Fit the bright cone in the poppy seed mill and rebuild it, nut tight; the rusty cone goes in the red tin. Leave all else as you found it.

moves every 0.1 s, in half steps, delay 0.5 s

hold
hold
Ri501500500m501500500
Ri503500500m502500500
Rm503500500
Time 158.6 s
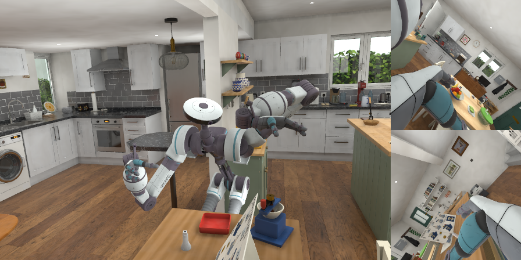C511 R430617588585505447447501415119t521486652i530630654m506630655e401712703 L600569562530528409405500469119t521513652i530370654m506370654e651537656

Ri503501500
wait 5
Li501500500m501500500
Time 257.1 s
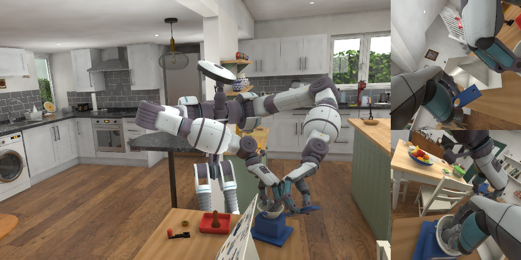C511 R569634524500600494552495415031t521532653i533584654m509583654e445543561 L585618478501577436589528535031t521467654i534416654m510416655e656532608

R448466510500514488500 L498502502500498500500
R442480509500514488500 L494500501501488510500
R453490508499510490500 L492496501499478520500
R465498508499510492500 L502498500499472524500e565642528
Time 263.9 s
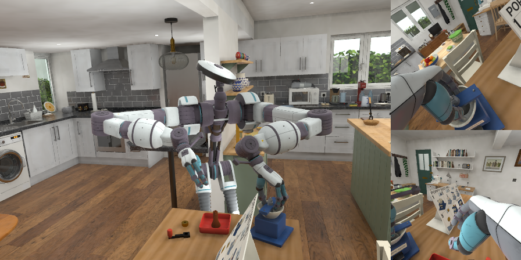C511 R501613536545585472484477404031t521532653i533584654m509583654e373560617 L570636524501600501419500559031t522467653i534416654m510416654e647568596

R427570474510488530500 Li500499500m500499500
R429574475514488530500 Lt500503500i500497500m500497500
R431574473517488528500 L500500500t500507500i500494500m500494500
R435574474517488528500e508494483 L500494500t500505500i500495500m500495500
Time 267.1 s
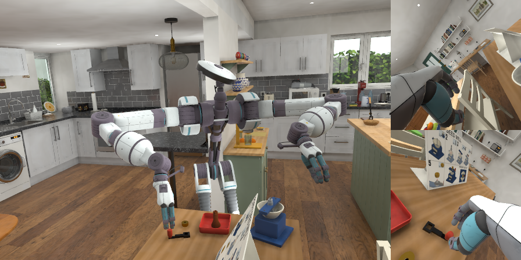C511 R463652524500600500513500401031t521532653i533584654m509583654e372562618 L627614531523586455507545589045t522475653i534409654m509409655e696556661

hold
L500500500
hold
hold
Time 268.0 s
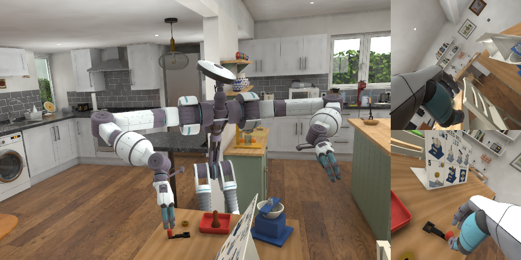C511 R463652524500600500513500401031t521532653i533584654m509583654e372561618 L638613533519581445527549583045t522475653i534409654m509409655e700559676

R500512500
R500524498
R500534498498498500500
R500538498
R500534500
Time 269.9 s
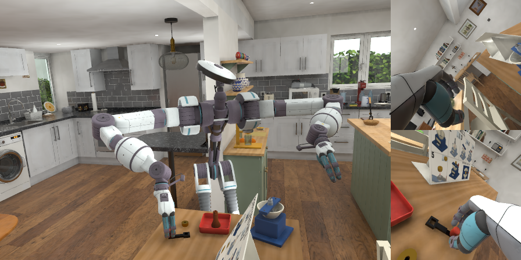C511 R463662523500600499514499401022t522537653i533580654m509579654e373564616 L639613532519581445527549583045t522475653i534409654m509409655e700559676

Rt500502499i500501500m500498499
Rt500509498i500499499m500496498
Rt501513497i499497499m500494498
Ri499496499
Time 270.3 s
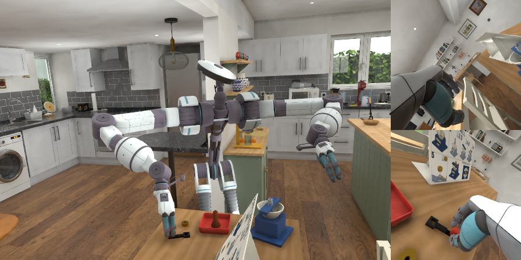C511 R463662523500600499514499401015t522539653i534576654m509574655e373564616 L639613532519581445527549583045t522475653i534409654m509409655e700559676

Ri499495499m499494498
hold
hold
Ri499495498
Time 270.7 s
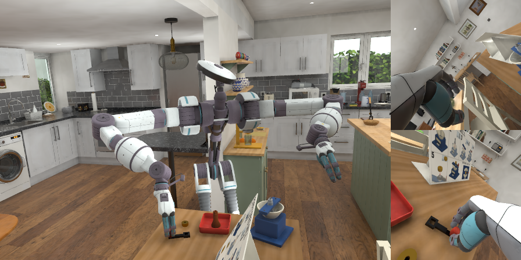C511 R463662523500600499514499401013t522541653i534575654m509573654e373564616 L639613532519581445527549583045t522475653i534409654m509409655e700559676

Rt500511497
hold
hold
R500494500
R500484500
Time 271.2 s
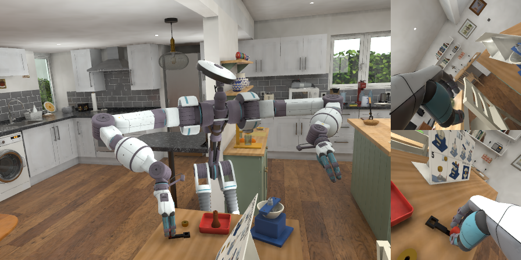C511 R463662523500600499514499401012t522541653i534575654m509572655e373564616 L639613532519581445527549583045t522475653i534409654m509409655e700559676

R500470500
R502460500
R516452498498496498500t501512496i499494498m500494497
R537446495497490496500t501514496m500493497e505484493
R562446492493484491500e510482483
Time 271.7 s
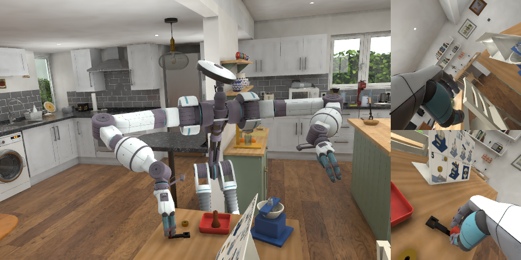C511 R463660523500600499514499401012t522541653i533575654m509572654e373564616 L639613532519581445527549583045t522475653i534409654m509409655e700559676

R582446488491478489500i499493498e515482474
R592444488490476487500
R593444486490476487500
R592446488490476487500
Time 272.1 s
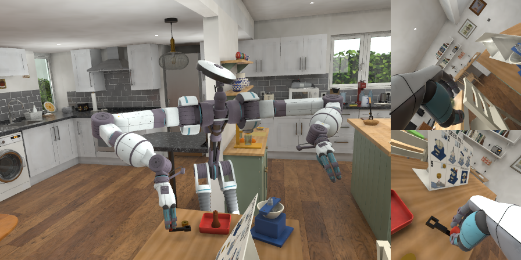C511 R467650523502600498517497401012t522541653i534575654m509572654e373561617 L638613532519581445527549583045t522475653i534409654m509409655e700559676

R592444488488476484500
R592444488488476484500e525482465
R591446485490476487500e531478460 Le500496500
R593446486490476487500e538478456
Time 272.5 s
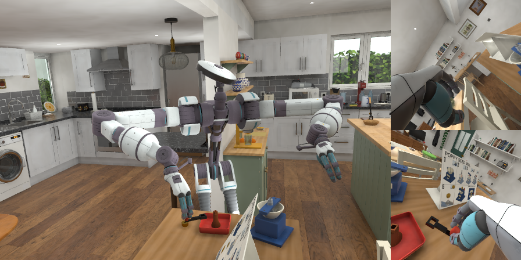C511 R486638520511599491533488406012t522541653i534574654m509572654e377558610 L639613532519582445527549583045t522475653i534409654m509409655e700560676

R595446486491476489500
R597460484497474496500
R603466483500474502500
R605474481505476511500e598432424
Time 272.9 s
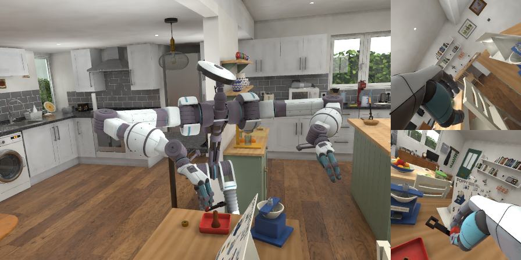C511 R507626517523596487548477415012t522541653i534574654m509572654e383554602 L639614532519582446527549583045t522475653i534409654m509409655e700560676

R603484481511476522500e615422422
R595492480513478526500e624434429 Le500498500
R587498483515482528500
R576504486515484528500
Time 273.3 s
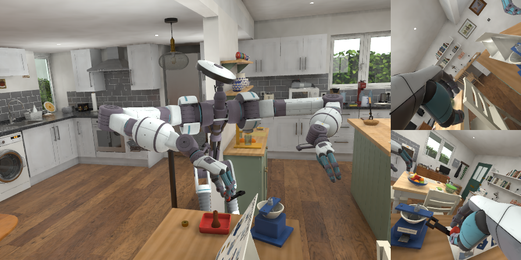C511 R528616514528595488562473427012t522541653i534574654m509572654e396547589 L638613532520581445527549583045t522475653i534409654m509409655e700559676

R570502489513484526500
R549514492508490517500
R527524495505494511500
R508518499
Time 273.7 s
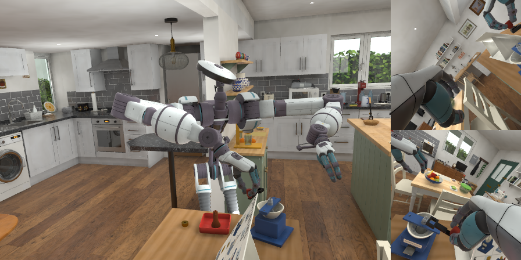C511 R549615510511599501577492436012t522541653i534574654m509572654e422533573 L639614532519582445527549583045t522475653i534409654m509409655e700559676

hold
hold
hold
R498504498501498494500
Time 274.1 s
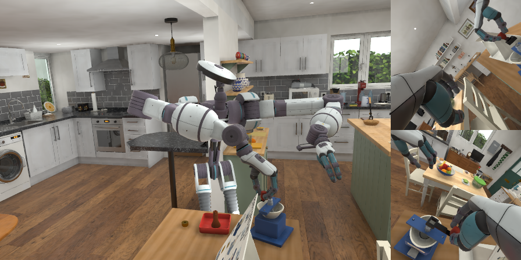C511 R560619509495599509582509444012t522541653i534574654m509572654e439533566 L639614532519582445527549583045t522475653i534409654m509409655e700559676

R494510497504496488500
R492516497e484522500
R496518498e498504500
R500514500
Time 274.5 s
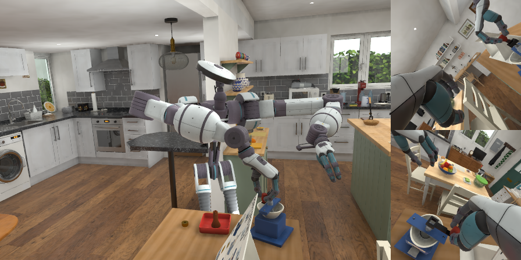C511 R559619509496600509582508444012t522541653i534574654m509572654e440533565 L638613532519581445527549583045t522475653i534409654m509409655e700559676

R502512502
R500506502
R498504504
R495502505
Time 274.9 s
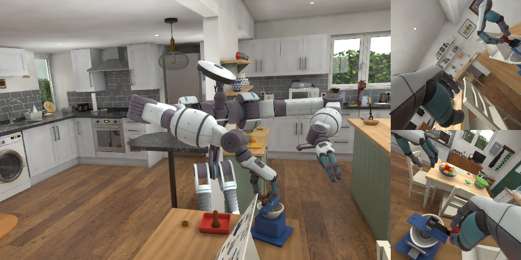C511 R559622508501599510584505445012t522541653i534574654m509572654e437537565 L638613532519581445527549583045t522475653i534409654m509409655e700559676

R495502505t499513496m500494498
R498504504
R502504502
R502504500496500498500
